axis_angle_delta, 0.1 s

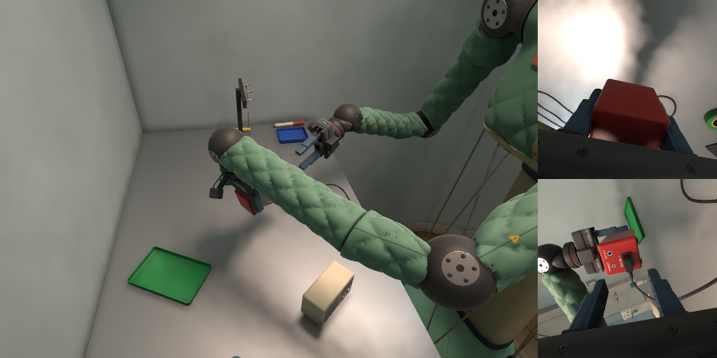R 641 -226 176, 84 46 -28, -26 -12 -96, 51. L 809 -142 121, -25 -11 -96, 47 -88 -2, 60. Camera 921 523 743, -18 -75 -63, -97 23 0

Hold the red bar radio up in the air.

right position: 0.0 0.0 0.0
left position: 0.0 0.2 0.1; rotation: -0.57 0.82 0.05 0.3; gripper: 5.0
